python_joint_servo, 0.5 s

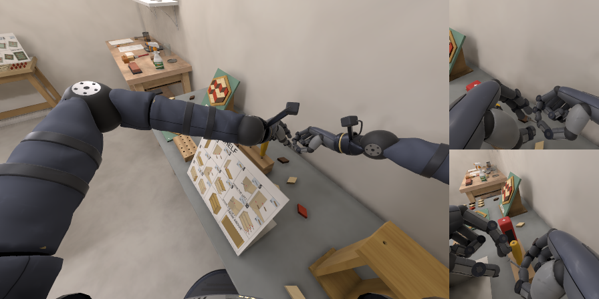R joints 104 78 -119 115 90 -19 54, 525 -241 257, 6 71 -71, 100 -8 0, 0, tips 18 38 107, 19 52 107, 7 45 65, -10 43 57, -22 42 52. L joints 98 7 -104 99 39 -44 133, 517 -209 297, -2 -70 -71, -100 6 -3, 17, tips 15 -31 125, 24 -63 125, 6 -63 125, -10 -40 66, -22 -39 59. Torso joints 776. Base. Head 0 47. Camera 130 0 667, 68 0 -73, 0 -100 0
right.servo_j([1.814, 1.354, -2.079, 2.002, 1.579, -0.333, 0.941])
right.gripper.move(0.000)
right.move_thumb(0.018, 0.038, 0.107)
right.move_index(0.019, 0.052, 0.107)
right.move_middle(0.007, 0.045, 0.065)
right.move_ring(-0.010, 0.043, 0.057)
right.move_little(-0.022, 0.042, 0.052)
left.servo_j([1.707, 0.121, -1.819, 1.720, 0.686, -0.776, 2.315])
left.gripper.move(0.017)
left.move_thumb(0.015, -0.031, 0.125)
left.move_index(0.024, -0.063, 0.125)
left.move_middle(0.006, -0.063, 0.125)
left.move_ring(-0.010, -0.040, 0.066)
left.move_little(-0.022, -0.039, 0.059)
torso.move(0.776)
base.move(0.000, 0.000, 0.000)
head.move(0.000, 0.821)

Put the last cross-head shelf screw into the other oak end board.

right.servo_j([1.812, 1.352, -2.081, 2.003, 1.573, -0.332, 0.948])
right.move_thumb(0.019, 0.041, 0.106)
right.move_index(0.020, 0.048, 0.105)
right.move_ring(-0.011, 0.043, 0.057)
right.move_little(-0.021, 0.042, 0.052)
left.servo_j([1.694, 0.144, -1.830, 1.670, 0.765, -0.646, 2.239])
left.move_index(0.024, -0.063, 0.126)
left.move_ring(-0.010, -0.041, 0.065)
left.move_little(-0.021, -0.039, 0.060)
